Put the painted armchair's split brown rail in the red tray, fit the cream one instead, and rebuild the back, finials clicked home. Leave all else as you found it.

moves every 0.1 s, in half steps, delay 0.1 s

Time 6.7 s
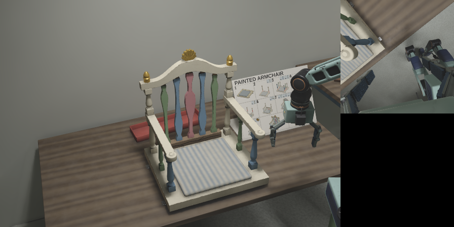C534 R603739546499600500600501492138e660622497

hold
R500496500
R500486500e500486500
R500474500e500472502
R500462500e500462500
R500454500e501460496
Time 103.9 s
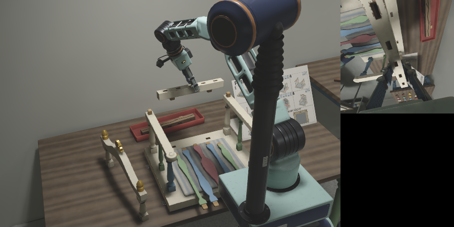C534 R512715621538592512466502594029e538627546

R498600502
R500600500
R500600500
R500602500
R500602498
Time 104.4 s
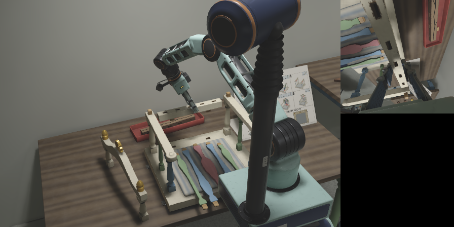C534 R511743622540591513467500595029e532639552

R500598500
R498588500
R498578500
R498558500
R500540500
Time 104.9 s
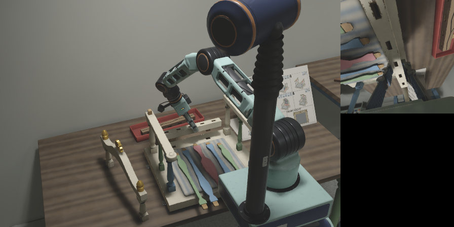C534 R511769622540591513467500595029e528654557

R500520500
hold
hold
hold
hold
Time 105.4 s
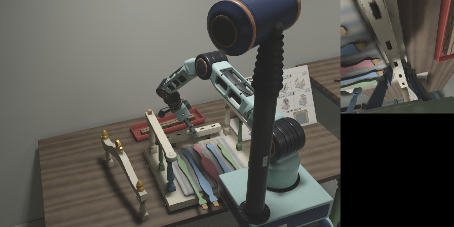C534 R511775622539591514467500594029e527658558

R500504498
R501508496
R503510496
R502510498500502502500
R500510498
R500510500
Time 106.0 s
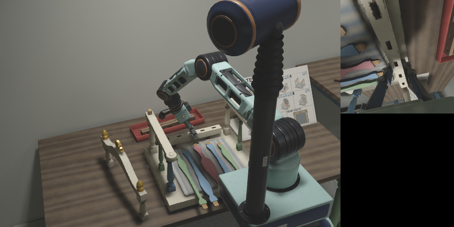C534 R511777622539591513468500595029e527659558

R500510500
R500510500
R500510498
R500510498
R500510500
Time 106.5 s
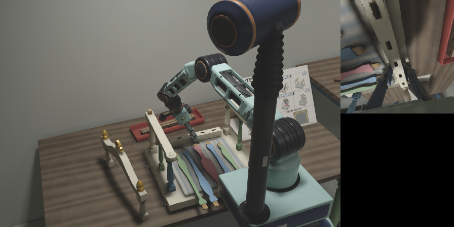C534 R511780622539591513468500595029e527661559

R500510500
R500508498
R500504498
hold
hold
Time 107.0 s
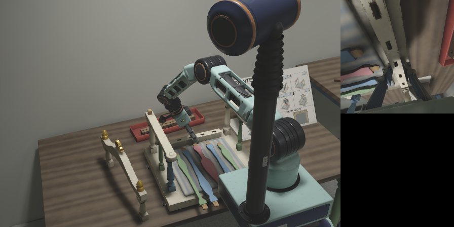C534 R511783621539591513468500595029e526663559

R500502500500500500515
hold
hold
hold
R500498500
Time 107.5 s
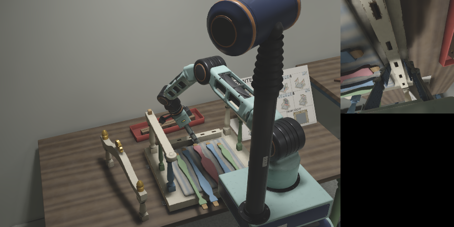C534 R511783621539591513468500595044e526663559

R500484500
R500466500500500500484
R506448493500506500500
R516440481500516500500
R525456468498526500500
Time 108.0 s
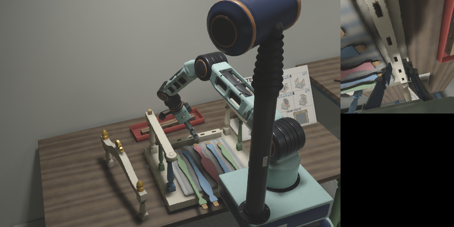C534 R512776621539591513470499595031e527657558

R531480461498534500500
R533498458498536500500
R533500458500538500500
R534500456500538500500
R533500458498538500500
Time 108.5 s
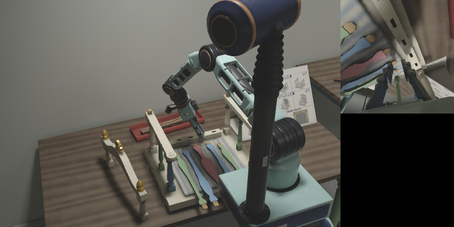C534 R520770611541591501500500600028e531649557

R535500458498538500500
R533500458498538498500
R533498458498536498500
R533500458498536500500
R533500458500536500500
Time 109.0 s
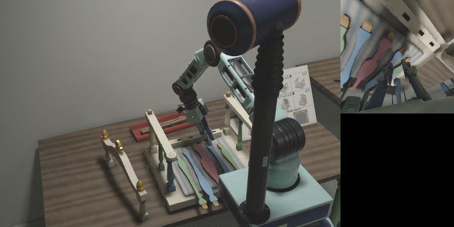C534 R529770599539591486535500594028e535644557

R533500458500538500500
R534498456498538500500
R533498458498536500500
R531500458500536500500
R531500458500538500500
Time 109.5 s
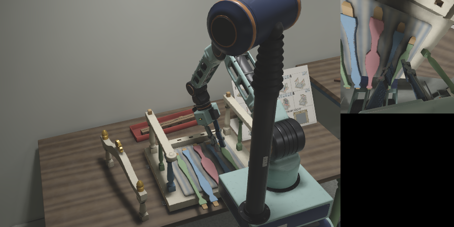C534 R539770587531591473565500576028e542638556

R533500458498538500500e536482501
R533498458498538500500
R533498460498536500500
R531500459500536500500
R525500466500530500500
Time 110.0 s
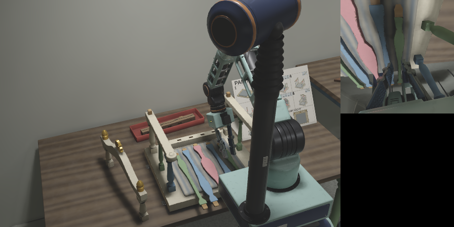C534 R548770576520591463588500548028e550633556

R519500475498520500500
R511500486498512500500
hold
hold
R500508500496498499500
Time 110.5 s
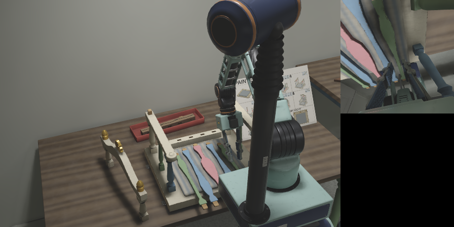C534 R552770570513591460595500532028e555631555

R500520498491498496500
R503532496485500495500
R503540496481500494500
R503534496483500494500
R501524496489498496500
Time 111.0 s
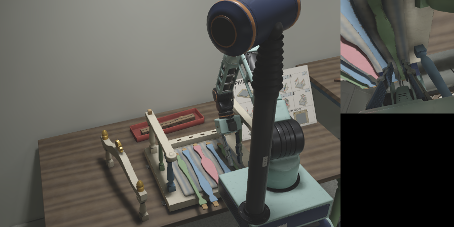C534 R553776570516585451595500532028e553641561

R500512498
R500504500498500500500
hold
hold
R500500500502500500472
